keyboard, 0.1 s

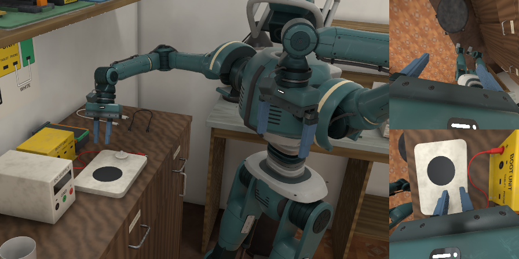R -268 614 1181, -3 91 -41, -100 0 7, 26. L 199 363 744, 0 100 0, -55 0 84, 110. Base. Camera 713, 2 43 90, 100 -6 0

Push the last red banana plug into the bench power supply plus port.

R> d10 w7 q7
